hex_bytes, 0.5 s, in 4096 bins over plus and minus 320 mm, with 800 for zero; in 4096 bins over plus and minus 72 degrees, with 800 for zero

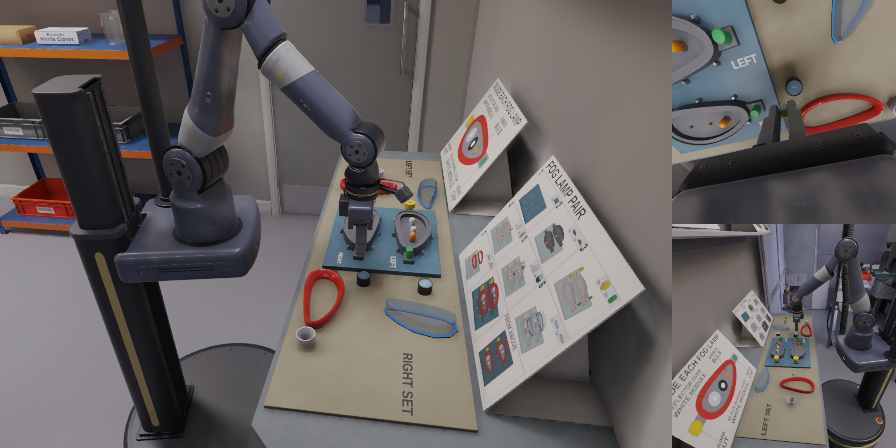R 50 536 791, 1 100 -1, -11 -1 -99, 13. Base. Camera 625, 0 52 85, 100 1 0

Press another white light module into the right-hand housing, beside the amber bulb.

7BC4CD81A7FF7FB821F01800800800
